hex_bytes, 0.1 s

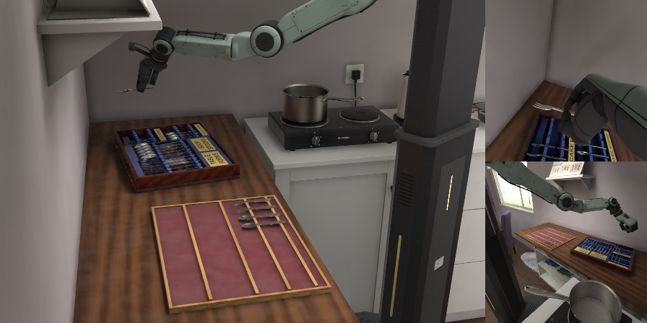R -363 594 2046, -36 93 0, -15 -5 99, 0, tips 23 45 128, 25 68 131, 8 53 78, -13 51 69. Base. Camera 813, 0 39 92, 100 0 0

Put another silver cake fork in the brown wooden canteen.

7ED7FC82C800800800FFF800800800800800800800800800800800800800800800
